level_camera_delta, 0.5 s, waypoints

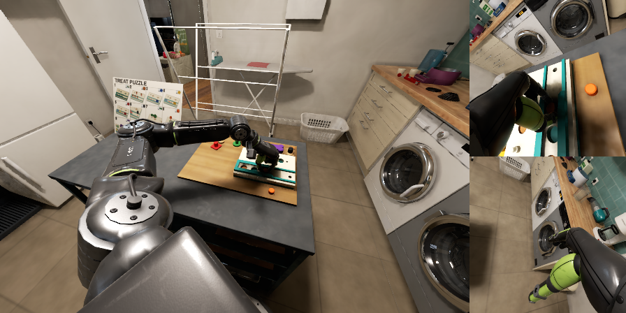R 473 163 -42, 0 100 0, 71 0 71, 96, tips 15 -12 123, 21 106 124, 4 106 125, -13 107 122, -28 104 102. L 126 455 430, 4 100 1, -99 4 -14, 9, tips 15 -29 124, 16 -61 126, 7 -44 64, -9 -41 57, -21 -41 52. Base. Head 45 42. Camera 508, 0 67 74, 100 0 0

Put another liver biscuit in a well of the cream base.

R500500500 L501468549500500500514t501508500i499490500m500501505r500501506l500501505 E500500
